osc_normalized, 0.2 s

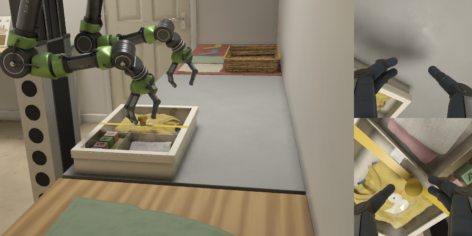R 317 -137 109, -4 -1 -100, -62 -79 3, 63, tips 0 -44 146, 12 37 146, -12 36 146. L 373 249 138, 0 0 -100, 86 50 0, 59, tips 0 39 145, 12 -37 146, -12 -37 146. Base. Camera 751 -1420 560, -22 92 -32, 97 23 -3

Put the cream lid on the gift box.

[0.030, -0.014, 0.098, 0.015, -0.033, 0.000, -0.04, 0.000, -0.006, 0.000, 0.000, 0.014, 0.000, 0.000, 0.015, 0.000, 0.000, 0.000, 0.000, 0.000, 0.000, 0.000, 0.06, 0.000, 0.000, 0.000, 0.000, 0.000, 0.000, 0.000, 0.000, 0.000, 0.000, 0.000, 0.000]
